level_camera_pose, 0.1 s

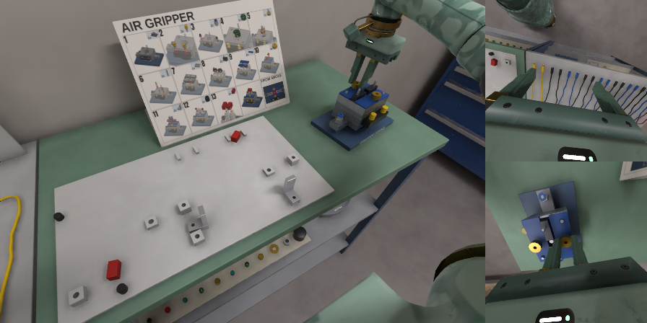R 304 332 575, -2 100 1, -61 -2 80, 21. L -447 194 -116, 0 100 0, -88 0 -48, 110. Base. Head -29 49. Camera 1317, 0 75 66, 100 0 0
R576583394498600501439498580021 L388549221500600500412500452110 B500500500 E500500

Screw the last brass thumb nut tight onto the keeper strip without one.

R576583394499600501463498593000
